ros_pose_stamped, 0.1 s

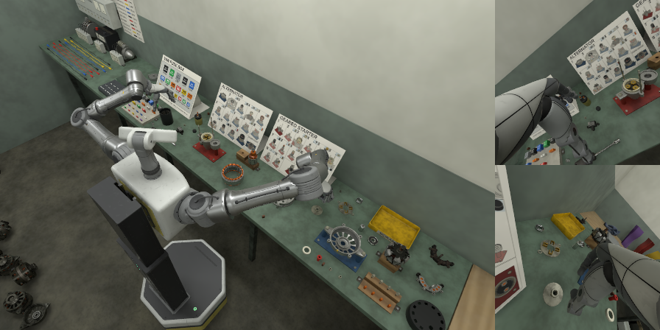R 612 -482 104, -9 -8 -99, 15 -99 6, 18, tips 16 27 122, 17 75 124, 7 47 80, -11 44 71. L 432 457 305, 0 0 -100, -100 0 0, 104, tips 9 10 133, 25 -112 135, 6 -113 135, -11 -113 131. Base. Camera -225 -703 1254, 50 42 -76, 66 -76 2
right_pose: {position: {x: 0.6122, y: -0.4816, z: 0.1039}, orientation: {x: 0.995, y: 0.074, z: -0.048, w: 0.035}}
right_gripper: {position: 0.0182}
right_thumb: {thumb_x: 0.0158, thumb_y: 0.0267, thumb_z: 0.1221}
right_index: {index_x: 0.0172, index_y: 0.0750, index_z: 0.1238}
right_middle: {middle_x: 0.0069, middle_y: 0.0472, middle_z: 0.0798}
right_ring: {ring_x: -0.0108, ring_y: 0.0436, ring_z: 0.0710}
left_pose: {position: {x: 0.4317, y: 0.4573, z: 0.3049}, orientation: {x: -0.707, y: 0.707, z: -0.002, w: 0.001}}
left_gripper: {position: 0.1037}
left_thumb: {thumb_x: 0.0088, thumb_y: 0.0099, thumb_z: 0.1331}
left_index: {index_x: 0.0249, index_y: -0.1125, index_z: 0.1348}
left_middle: {middle_x: 0.0065, middle_y: -0.1126, middle_z: 0.1353}
left_ring: {ring_x: -0.0114, ring_y: -0.1133, ring_z: 0.1313}
base: {forward: 0.0000, left: 0.0000, turn_left: 0.000}

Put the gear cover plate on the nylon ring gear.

right_pose: {position: {x: 0.6121, y: -0.4808, z: 0.0617}, orientation: {x: 0.996, y: 0.075, z: -0.046, w: 0.034}}
right_thumb: {thumb_x: 0.0157, thumb_y: 0.0265, thumb_z: 0.1220}
right_index: {index_x: 0.0170, index_y: 0.0750, index_z: 0.1238}
right_middle: {middle_x: 0.0069, middle_y: 0.0467, middle_z: 0.0796}
right_ring: {ring_x: -0.0108, ring_y: 0.0432, ring_z: 0.0704}
left_pose: {position: {x: 0.4316, y: 0.4572, z: 0.3052}, orientation: {x: -0.707, y: 0.707, z: -0.002, w: 0.001}}
